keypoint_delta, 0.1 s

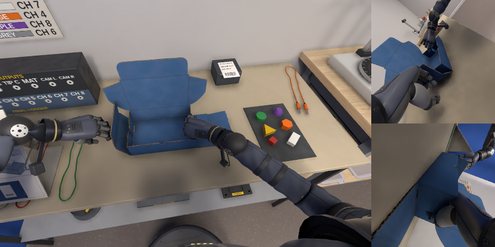R 21 563 429, -13 37 92, -99 0 -14, 0, tips 17 41 124, 16 53 125, 6 45 63, -10 43 56, -22 42 51. L -289 531 319, 7 95 30, -93 17 -31, 25, tips 15 -27 124, 21 -67 125, 4 -67 126, -12 -68 122, -27 -70 109. Camera 615, 0 81 59, 100 0 0

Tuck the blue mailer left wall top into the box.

R501511498500493502500494502t506524489i505477489m500500500r500500500l500500500 L500500500496501499505500502t500500500i500500500m500500500r500500500l500500500
